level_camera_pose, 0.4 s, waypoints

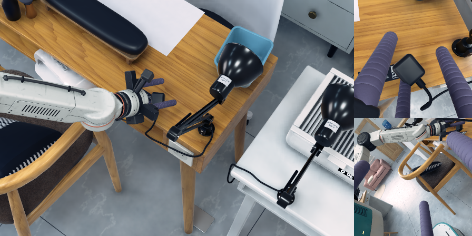R 145 1062 181, -53 7 85, 85 -2 53, 116. L 22 1305 743, 64 58 50, 72 -24 -65, 62. Camera 2139, 4 89 46, 100 -5 0
R536766295447507585585498553116 L506826436564558550572476435062

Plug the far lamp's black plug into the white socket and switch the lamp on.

L502829418580530553556495418053
